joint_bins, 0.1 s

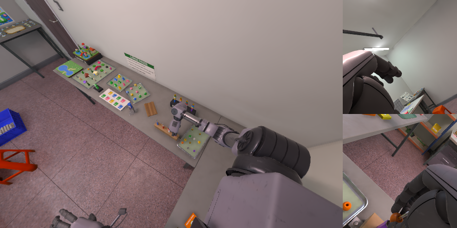R joints 1 26 86 62 -95 -101, 345 -346 127, 0 0 -100, -18 98 0, 12, tips 15 32 124, 21 59 125, 5 59 125, -12 43 56, -28 40 51. L joints -26 8 136 136 31 -134, 443 257 384, 75 26 -61, -59 -17 -79, 96, tips 15 12 123, 26 -105 124, 5 -106 125, -16 -106 122, -40 -102 103. Torso joints 666. Base. Camera 197 -56 983, 28 -42 -87, -83 -55 0

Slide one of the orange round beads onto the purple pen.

128 127 127 127 129 127 0 128 128 128 128 128 128 128 128 128 128 128 128 128 128 128 128 128 128 128 128 128 255 128 128 128 128 128 128 128 128 128 128 128 128 128 128 128 128 128 128 128
